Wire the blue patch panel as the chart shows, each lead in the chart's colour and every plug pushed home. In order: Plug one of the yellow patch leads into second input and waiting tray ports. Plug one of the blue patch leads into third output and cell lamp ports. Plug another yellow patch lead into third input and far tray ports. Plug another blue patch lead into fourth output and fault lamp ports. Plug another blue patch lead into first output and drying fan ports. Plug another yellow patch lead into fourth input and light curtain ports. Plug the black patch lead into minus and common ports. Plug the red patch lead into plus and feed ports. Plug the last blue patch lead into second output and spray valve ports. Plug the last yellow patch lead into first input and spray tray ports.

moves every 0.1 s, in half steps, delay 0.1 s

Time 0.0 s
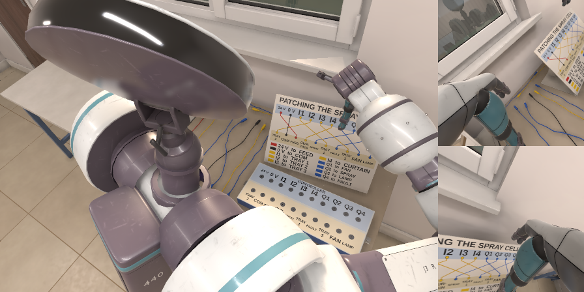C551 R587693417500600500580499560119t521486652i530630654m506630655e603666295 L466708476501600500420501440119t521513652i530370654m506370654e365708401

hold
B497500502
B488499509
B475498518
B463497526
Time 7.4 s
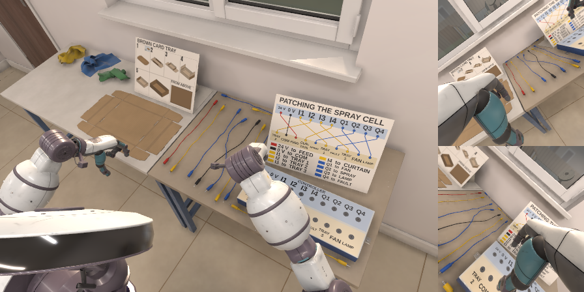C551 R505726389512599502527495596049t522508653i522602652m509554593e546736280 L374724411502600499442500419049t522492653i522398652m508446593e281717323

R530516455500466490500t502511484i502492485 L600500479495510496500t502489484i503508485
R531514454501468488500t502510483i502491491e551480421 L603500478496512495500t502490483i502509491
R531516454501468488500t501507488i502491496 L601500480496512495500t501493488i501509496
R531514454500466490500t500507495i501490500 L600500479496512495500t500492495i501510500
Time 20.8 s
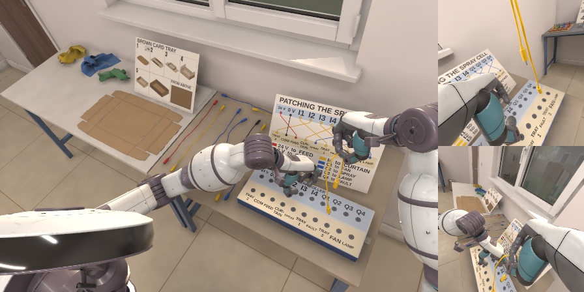C551 R555664358476597496484500599000t523551634i528567635m508554585e582689254 L538727370511597479411500455019t524470633i525414636m509446593e410734382

hold
hold
hold
hold
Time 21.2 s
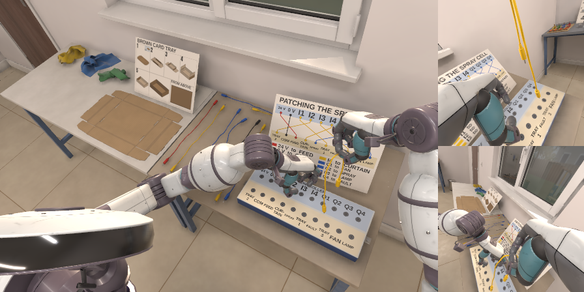C551 R555664358476597496484500599000t523551634i528567635m508554585e582689254 L538727370511597479411500455019t524470633i525414636m509446593e410734382

hold
hold
hold
hold
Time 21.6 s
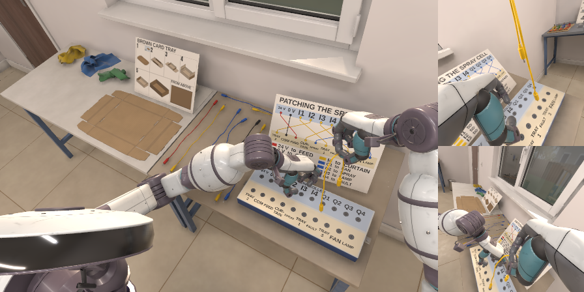C551 R555664358476597496484500599000t523551634i528567635m508554585e582689254 L538727370511597479411500455019t524470633i525414636m509446593e410734382

hold
hold
hold
hold
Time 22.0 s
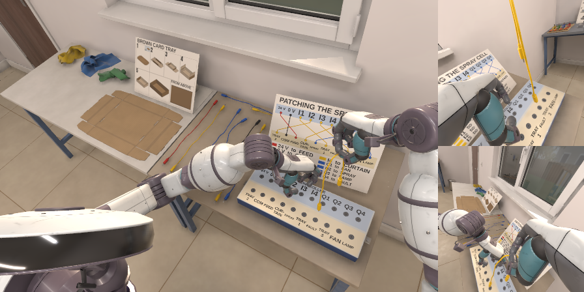C551 R555664358476597496484500599000t523551634i528567635m508554585e582689254 L538727370511597479411500455019t524470633i525414636m509446593e410734382

hold
hold
hold
hold
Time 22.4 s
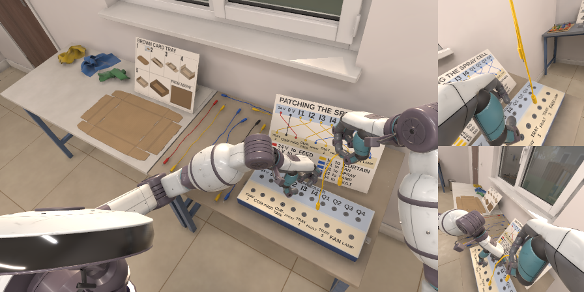C551 R555664358476597496484500599000t523551634i528567635m508554585e582689254 L538727370511597479411500455019t524470633i525414636m509446593e410734382

hold
hold
hold
hold
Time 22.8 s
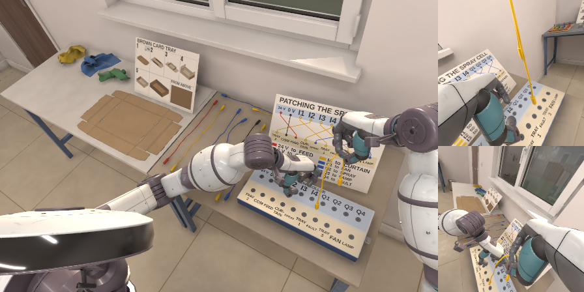C551 R555664358476597496484500599000t523551634i528567635m508554585e582689254 L538727370511597479411500455019t524470633i525414636m509446593e410734382

hold
hold
hold
L504496495498500499500
L510492490497500498500
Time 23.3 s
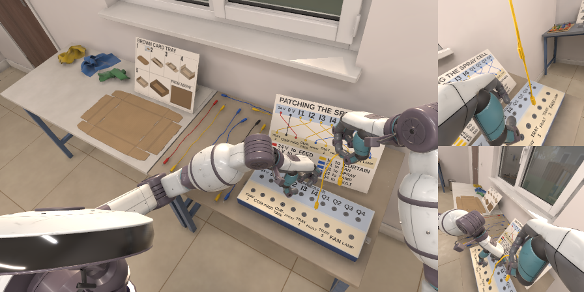C551 R555664358476597496484500599000t523551634i528567635m508554585e582689254 L538727370511597479411500455019t524470633i525414636m509446593e410734381

L517490483496500499500e517494497
L520488475496500499500e517482510
L521488471497500498500e513474519
L520492473e512482511
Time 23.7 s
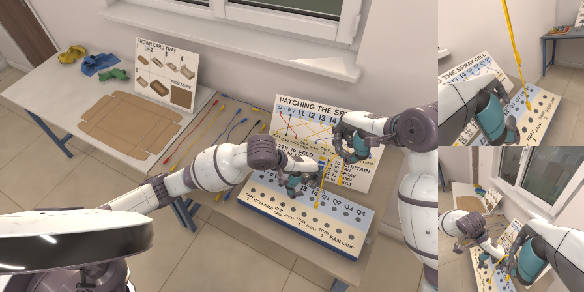C551 R555664358476597496484500599000t523551634i528567635m508554585e582689254 L541725366512596476411500455019t524470633i525414636m509446593e413732382

L515496479498500499500e513494499
L509500484e508502496
hold
L501498498
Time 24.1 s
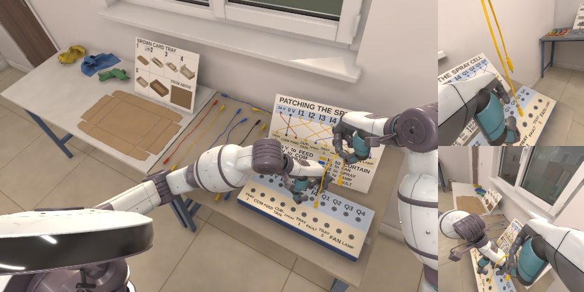C551 R555664358476597496484500599000t523551634i528567635m508554585e582689254 L545724361513596475411500455019t524470633i525414636m509446593e415730383

hold
hold
hold
L501500496t500497500i500504500
L503500492502500501500t500495500i501505500
